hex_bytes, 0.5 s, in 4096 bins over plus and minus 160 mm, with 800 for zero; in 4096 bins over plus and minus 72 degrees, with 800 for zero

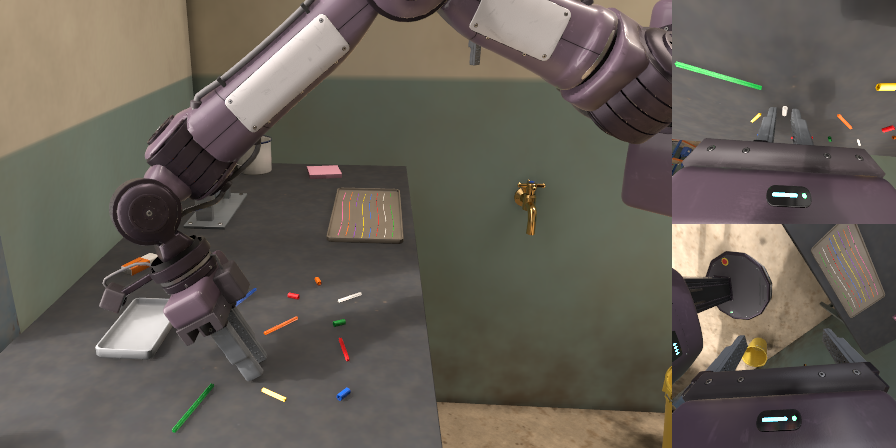R 283 103 1025, 0 100 0, -77 0 63, 110. L -94 393 592, 50 87 -1, 3 0 100, 21. Camera 1208, 0 36 93, 100 0 0

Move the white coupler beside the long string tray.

8158088087F78088000007F680C7EB7FC7FA7FFFFF
